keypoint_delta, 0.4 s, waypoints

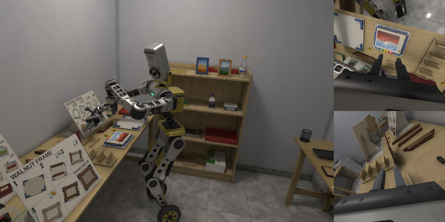R -525 722 1525, -14 34 -93, -90 34 26, 24. L -331 578 1531, 5 96 26, -19 26 -95, 36. Base. Camera 846, 2 34 94, 100 -6 0

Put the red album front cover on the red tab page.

R474529451503486496498474490 L500500500 B500500500
